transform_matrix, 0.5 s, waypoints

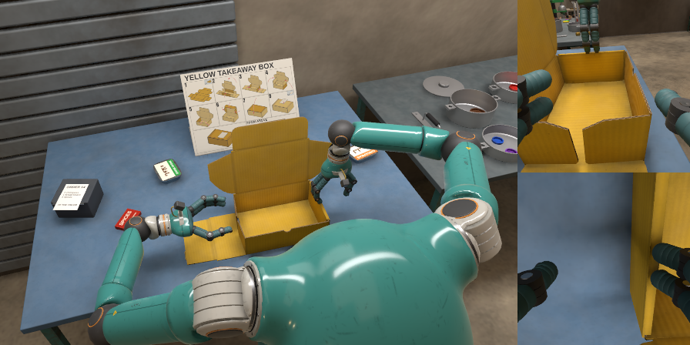R 461 -163 100, 0 1 -100, 3 100 1, 73, tips 0 -45 145, 12 44 146, -12 45 146. L 441 178 138, -3 -100 -6, -99 4 -12, 80, tips 0 49 145, 12 -47 147, -12 -48 146. Base. Camera -356 267 1029, 71 -18 -68, -27 -96 -3
right matrix: -0.999 0.033 0.003 0.461 0.033 0.999 0.013 -0.163 -0.003 0.013 -1.000 0.100; gripper: 0.073; thumb: 0.000 -0.045 0.145; index: 0.012 0.044 0.146; middle: -0.012 0.045 0.146
left matrix: -0.118 -0.993 -0.029 0.441 -0.052 0.035 -0.998 0.178 0.992 -0.116 -0.056 0.138; gripper: 0.080; thumb: 0.000 0.049 0.145; index: 0.012 -0.047 0.147; middle: -0.012 -0.048 0.146
base: 0.000 0.000 0.000

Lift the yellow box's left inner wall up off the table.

right matrix: -0.999 0.035 -0.001 0.461 0.035 0.999 -0.001 -0.164 0.001 -0.001 -1.000 0.082; index: 0.012 0.046 0.148
left matrix: -0.116 -0.993 -0.029 0.441 -0.052 0.035 -0.998 0.178 0.992 -0.114 -0.056 0.137; thumb: 0.000 0.050 0.145
